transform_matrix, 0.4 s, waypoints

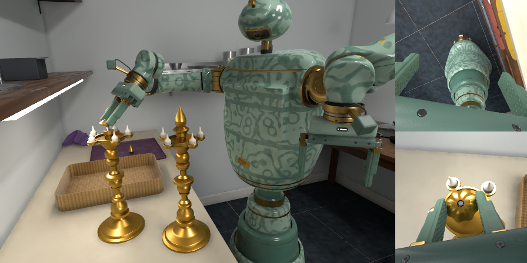R 578 -118 364, 70 6 -71, 8 -100 1, 40. L 257 365 284, -1 0 -100, 57 -82 0, 110. Base. Camera 741 592 523, -53 -80 -28, -83 56 -3
right matrix: 0.707 0.084 0.702 0.578 0.063 -0.996 0.055 -0.118 0.704 0.005 -0.710 0.364; gripper: 0.040
left matrix: 0.819 0.573 -0.010 0.257 0.573 -0.820 -0.005 0.365 -0.011 -0.002 -1.000 0.284; gripper: 0.110
base: 0.000 0.000 0.000

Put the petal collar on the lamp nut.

right matrix: 0.707 0.084 0.702 0.577 0.063 -0.996 0.056 -0.118 0.704 0.005 -0.710 0.349; gripper: 0.056
